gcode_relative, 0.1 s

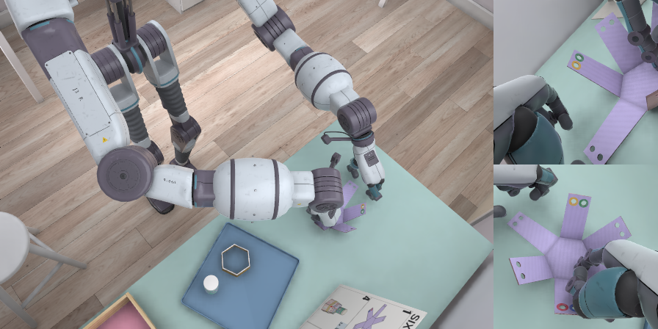R 686 70 858, -57 -3 -82, 79 25 -56, 0, tips 45 96 117, 40 137 149, 7 50 80. L 749 274 817, 9 11 -99, -97 24 -6, 29, tips 24 -24 133, 24 -93 135, 9 -54 93. Base. Camera 853 -400 1932, -31 35 -88, 68 73 6

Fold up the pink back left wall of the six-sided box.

T2 G91 G1 X2.1 Y0.6 Z-4.2 A-0.2 B-0.2 C-0.2 S28.4
